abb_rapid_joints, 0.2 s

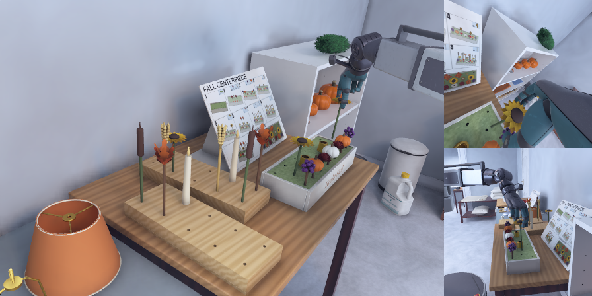R joints 66 90 132 -17 -56 29, 314 -673 231, 1 -1 -100, 0 -100 1, 59, tips 15 9 122, 24 82 123, 6 83 122, -8 30 73, -18 31 66. Torso joints 689. Base. Camera 509 574 579, 14 -89 -42, -98 -19 9
MoveAbsJ [66.0,90.2,132.2,-17.1,-56.3,29.2], vmax, fine, tool0;
g_MoveTo 58.6;
Set_thumb [15.0,8.9,121.6];
Set_index [23.8,82.3,122.7];
Set_middle [6.5,82.7,122.2];
Set_ring [-8.3,30.5,73.1];
Set_little [-18.0,31.4,66.2];
Set_torso [689.2];
Set_base [0.0,0.0,0.0];

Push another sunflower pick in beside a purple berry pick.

MoveAbsJ [65.6,89.4,127.7,-17.5,-55.6,30.0], vmax, fine, tool0;
g_MoveTo 55.3;
Set_thumb [15.0,10.4,121.3];
Set_index [23.6,79.3,122.7];
Set_middle [6.5,82.2,122.1];
Set_ring [-8.4,30.4,71.9];
Set_little [-17.4,31.7,67.1];
Set_base [-0.2,0.1,0.0];
